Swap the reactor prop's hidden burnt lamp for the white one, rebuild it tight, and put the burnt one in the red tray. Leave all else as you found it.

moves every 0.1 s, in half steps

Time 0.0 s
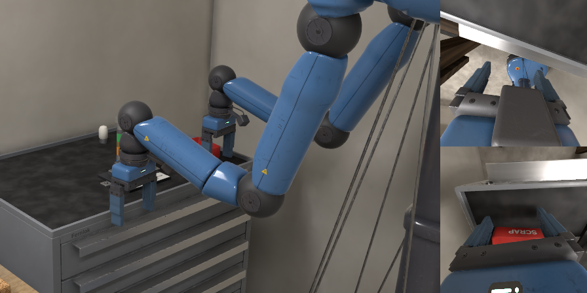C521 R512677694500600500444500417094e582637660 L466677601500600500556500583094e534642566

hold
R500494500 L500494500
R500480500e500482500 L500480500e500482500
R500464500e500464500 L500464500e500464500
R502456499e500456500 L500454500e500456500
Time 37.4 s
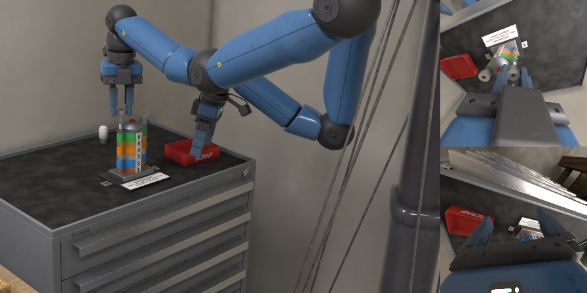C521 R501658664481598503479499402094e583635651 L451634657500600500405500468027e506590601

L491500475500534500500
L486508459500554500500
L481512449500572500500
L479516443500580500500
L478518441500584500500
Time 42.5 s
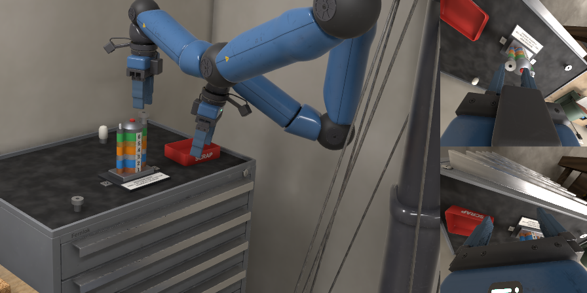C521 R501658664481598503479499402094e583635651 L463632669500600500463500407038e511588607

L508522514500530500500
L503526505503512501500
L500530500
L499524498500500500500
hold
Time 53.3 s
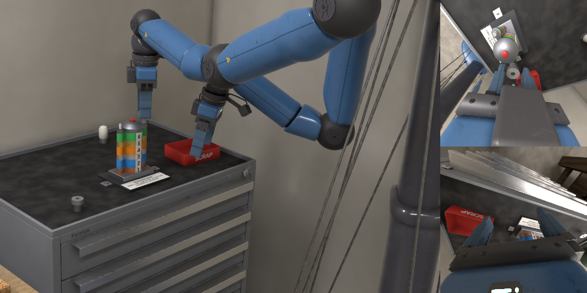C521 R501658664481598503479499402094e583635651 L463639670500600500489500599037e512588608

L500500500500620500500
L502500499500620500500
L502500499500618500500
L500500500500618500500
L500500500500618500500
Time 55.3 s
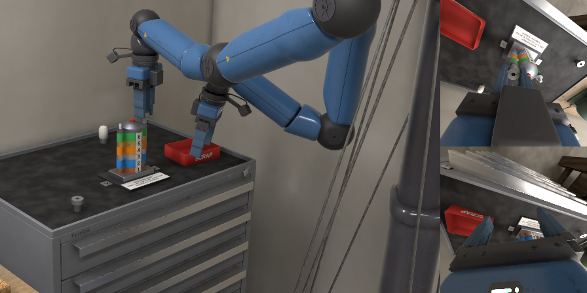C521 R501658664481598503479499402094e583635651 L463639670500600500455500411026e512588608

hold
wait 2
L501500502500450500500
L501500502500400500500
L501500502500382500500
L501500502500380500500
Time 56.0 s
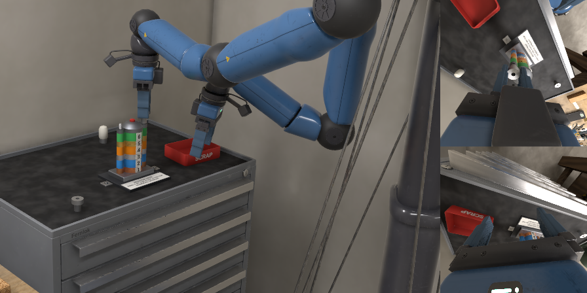C521 R501658664481598503479499402094e583635651 L463639670500600500512500401026e512588608

L501500502500380500500
L501500502500382500500
L501500502500382500500
L501500502500382500500
L501500502500382500500
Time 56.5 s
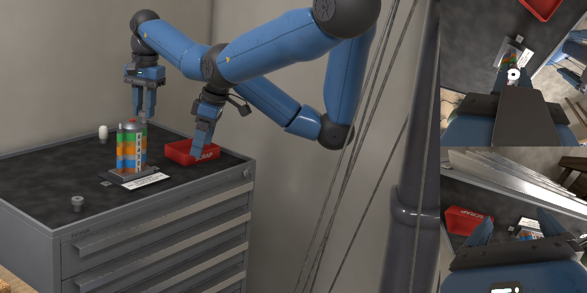C521 R501658664481598503479499402094e583635651 L463639670500600500591500458026e512588608

L501500502500380500500
L501500502500382500500
L501500502500382500500
L501500502500380500500
L503500501500380500500
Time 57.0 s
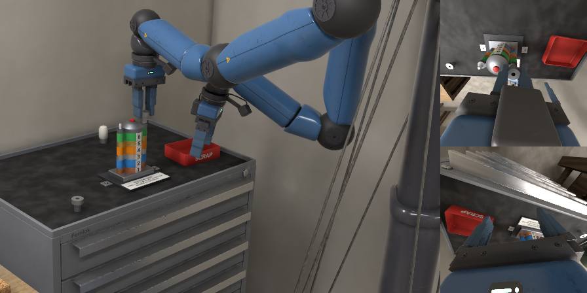C521 R501658664481598503479499402094e583635651 L463639670500600500569500572026e512588608

L503500501500382500500
L503500501500382500500
L501500502500382500500
L501500502500382500500
L501500502500382500500
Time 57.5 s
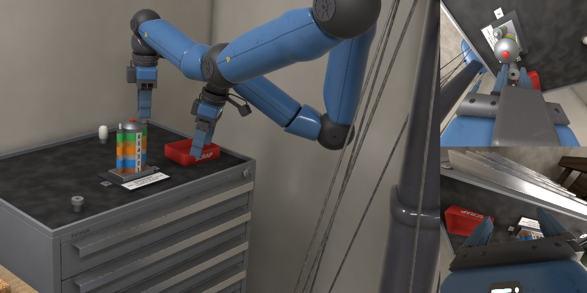C521 R501658664481598503479499402094e583635651 L463639670500600500465500594025e512588608

L501500502502382499500
L501500502502382499500
L501500502500380500500
L501500502500380500500
L501500502500390500512
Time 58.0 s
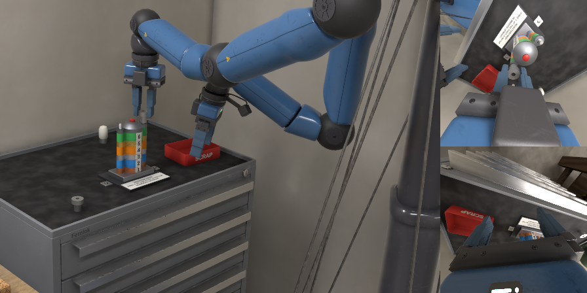C521 R501658664481598503479499402094e583635651 L463639670500600500402500520025e512588608

L501500502500428500500
L501500502500476500500
L501500502500540500500
L501500502500594500500
L502500499500616500500
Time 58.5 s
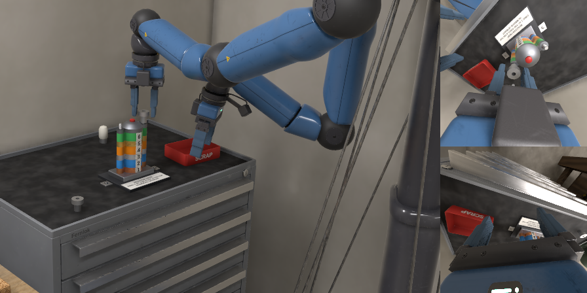C521 R501658664481598503479499402094e583635651 L463639671500600500400500501037e512588608

L501498497500618500500
L499498498500618500500
L499500498500618500500
L500500500500618500500
L500500500500618500500
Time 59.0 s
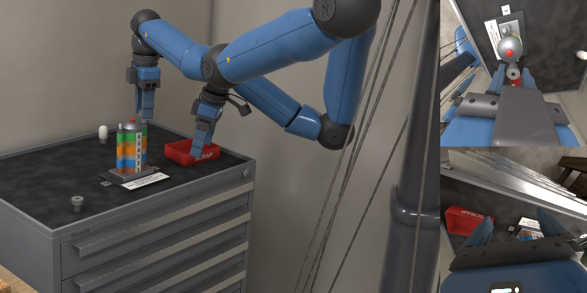C521 R501658664481598503479499402094e583635651 L464639670500600500457500590037e513588608

L500500500500618500500
L500500500500620500500
L500500500500618500500
L502500499500618500500
L502500499500618500500
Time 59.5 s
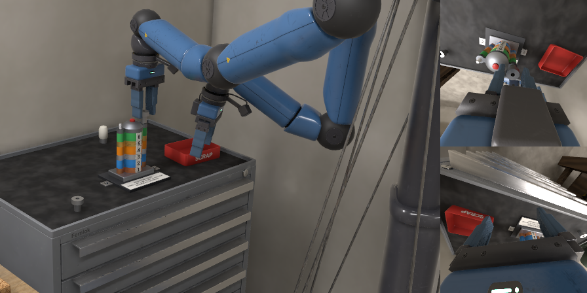C521 R501658664481598503479499402094e583635651 L463639671500600500571500570037e513589607

L500500500500618500500
L500500500500618500500
L500498500500618500500
L502498499498618501500
L500500500498620501500
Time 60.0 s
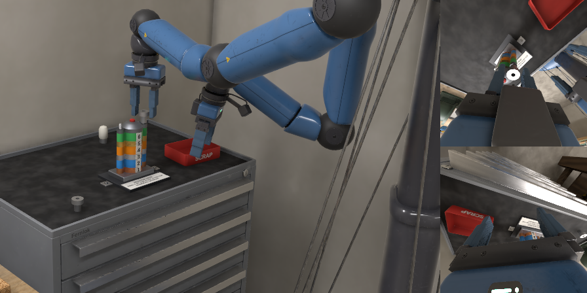C521 R501658664481598503479499402094e583635651 L463639670500600500594500466037e512588608

L500500500500618500500
L500498500502618499500
L502500499500618500500
L500500500500620500500
L500500500500618500500
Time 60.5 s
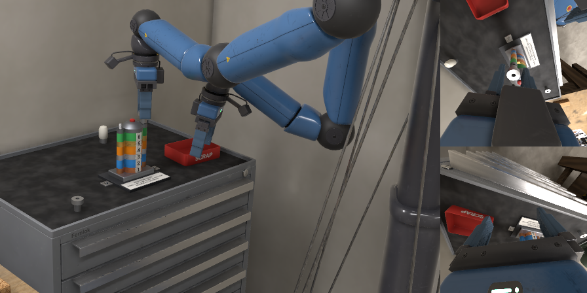C521 R501658664481598503479499402094e583635651 L464639670500600500510500400037e512588608

L500498500500610500479
L502500499500572500500
L500500500500530500500
L500500500500508500500
hold
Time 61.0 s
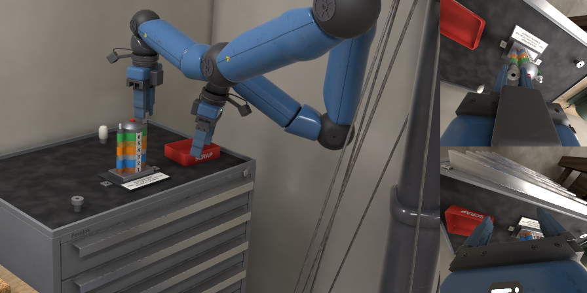C521 R501658664481598503479499402094e583635651 L463639670500600499455500411027e512588608

hold
hold
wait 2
L501498502503450501500
L501498502503400501500
L501498502500384500500
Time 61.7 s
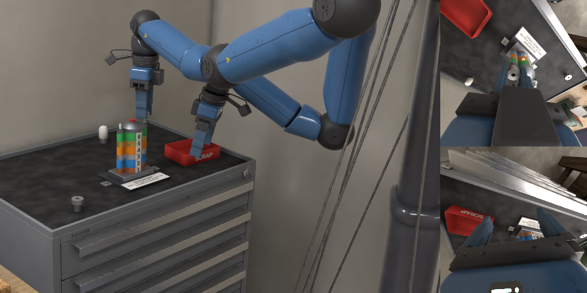C521 R501658664481598503479499402094e583635651 L463639670500600500491500400026e512588608

L501498502500382500500
L501498502500382500500
L501498502500382500500
L501498502500382500500
L501498502500382500500
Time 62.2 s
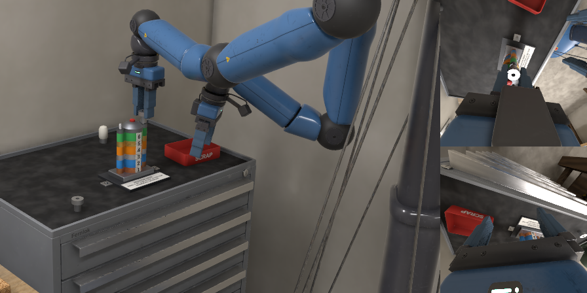C521 R501658664481598503479499402094e583635651 L463639670500600500585500448026e512588608

L501498502500380500500
L501498502500380500500
L501498502500382500500
L501498502500382500500
L501498502500382500500
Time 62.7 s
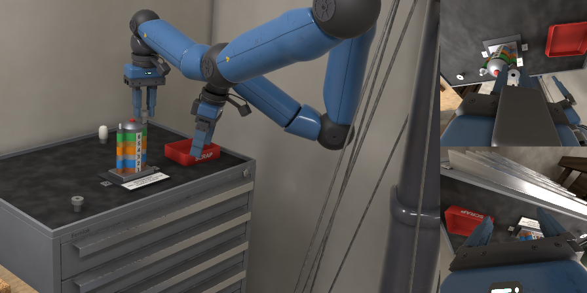C521 R501658664481598503479499402094e583635651 L463639670500600500589500545026e512588608

L503498501500382500500
L503498501500382500500
L503498501500382500500
L503498501500382500500
L503498501500382500500
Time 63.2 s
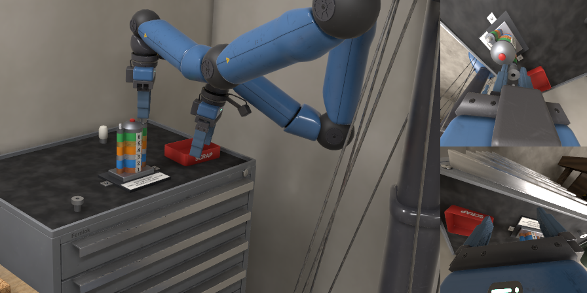C521 R501658664481598503479499402094e583635651 L463639670500600500487500599026e512589607

L501498502500382500500
L501498502500382500500
L501498502500380500500
L501498502500380500500
L501498502500382500500
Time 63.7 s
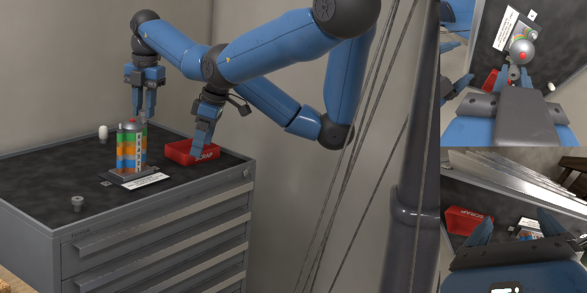C521 R501658664481598503479499402094e583635651 L463639670500600500405500531026e512588608

L501498502500390500511
L501498502500428500500
L501498502500476500500
L501498502500540500500
L501498502500592500500
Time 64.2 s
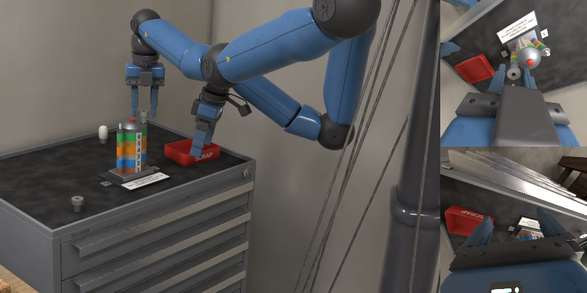C521 R501658664481598503479499402094e583635651 L463639671500600500402500482037e512588608

L502500499500616500500
L501500497500618500500
L499500498500618500500
L499500498499618498500
L500500500499618498500
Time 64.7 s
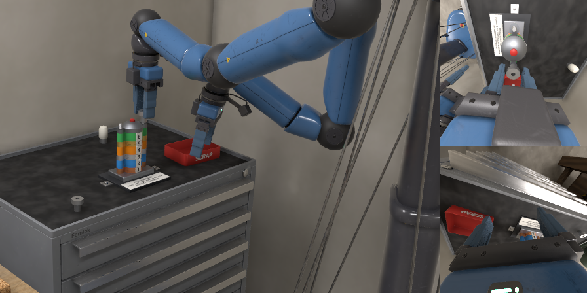C521 R501658664481598503479499402094e583635651 L463639670500600500447500585037e512588608

L500500500500618500500
L500500500500618500500
L502500499500618500500
L502498499500620500500
L502500499500618500500
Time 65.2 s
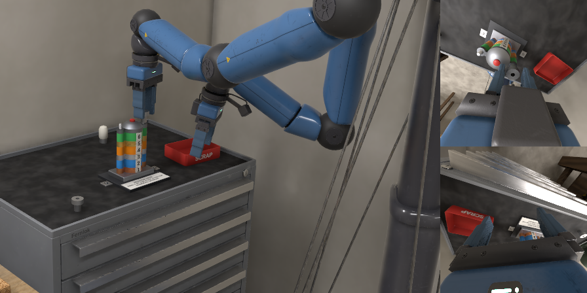C521 R501658664481598503479499402094e583635651 L464639670500600500554500584037e512588608

L500500500500618500500
L500500500500618500500
L500498500500620500500
L500500500500620500500
L500500500500618500500
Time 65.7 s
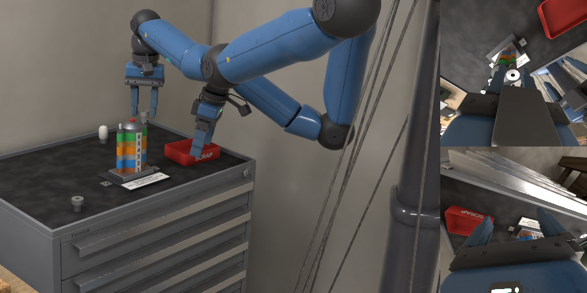C521 R501658664481598503479499402094e583635651 L464639671500600500599500488037e512588608

L500500500500618500500
L500498500500618500500
L500498500500618500500
L502500499500618500500
L502500499500618500500
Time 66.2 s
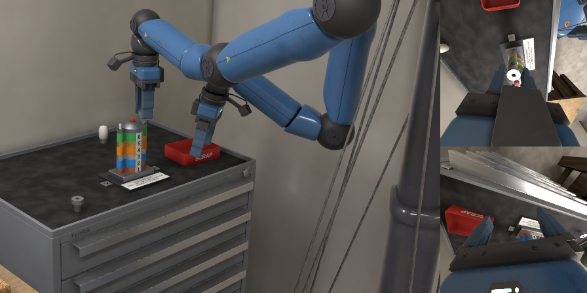C521 R501658664481598503479499402094e583635651 L463639671500600500543500410037e512588608

L500500500500618500500
L500500500500612500479
L500500500500574500500
L500498500500530500500
L500498500500508500500
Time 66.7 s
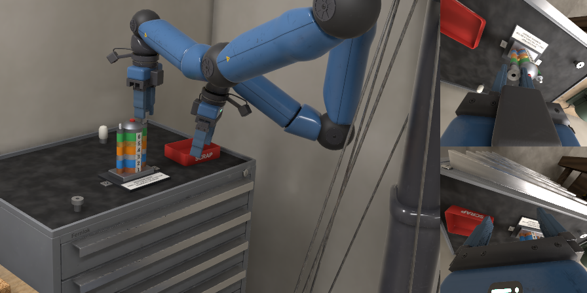C521 R501658664481598503479499402094e583635651 L463639670500600499456500410027e512588608

hold
hold
hold
hold
L501498502503450501500
L501498502503400501500
